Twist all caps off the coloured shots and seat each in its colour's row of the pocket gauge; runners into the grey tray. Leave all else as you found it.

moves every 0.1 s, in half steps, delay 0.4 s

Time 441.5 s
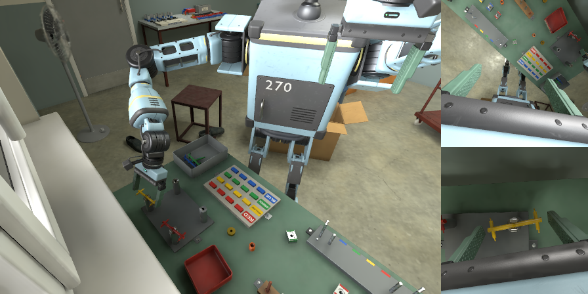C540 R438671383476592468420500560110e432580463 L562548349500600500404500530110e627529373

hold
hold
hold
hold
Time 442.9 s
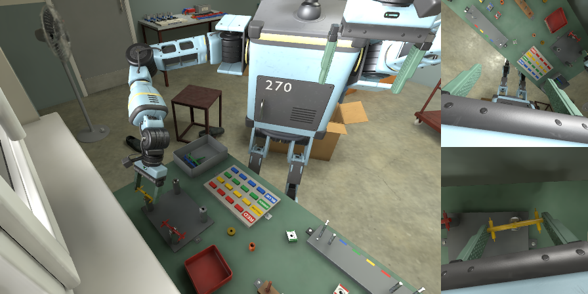C540 R438666383476592468420500560091e431578465 L562548349500600500404500530110e627529373

R558512599522506481500
R560516601523506479500
R562516600527506476500
R563514602529506474500
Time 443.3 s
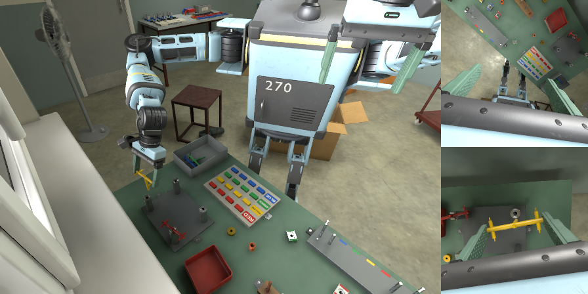C540 R442650388480594474421500561091e430572472 L562548349500600500404500530110e627529373

R563514602529506474500
R563514604529508474500
R561514603529508474500
R561512603527508474500
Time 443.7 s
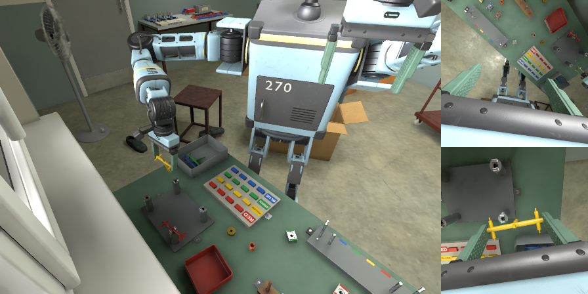C540 R454652410494599490424502565091e429573483 L562548349500600500404500530110e627529373

R560512601527506476500
R557514595525506476500
R544530571523506479500
R526544543520504483500
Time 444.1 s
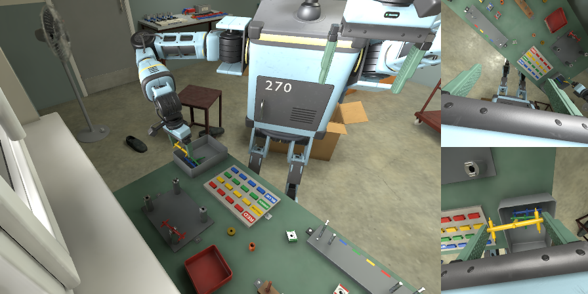C540 R467655432513599511427502569091e430574492 L562548349500600500404500530110e627529373

R511542519514504488500
R505528503509504491500e496504472
R502514500e497498480
R500504500502500498500
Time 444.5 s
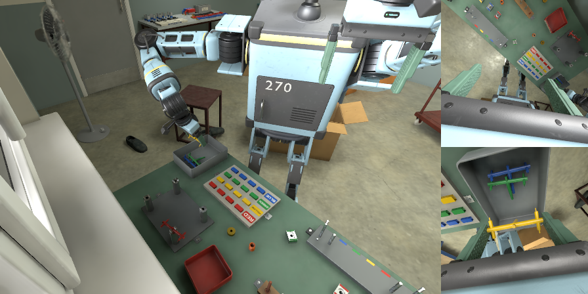C540 R479659452530591528431501572091e431575499 L562548349500600500404500530110e627529373

R500500502
hold
R500502500
R500512500
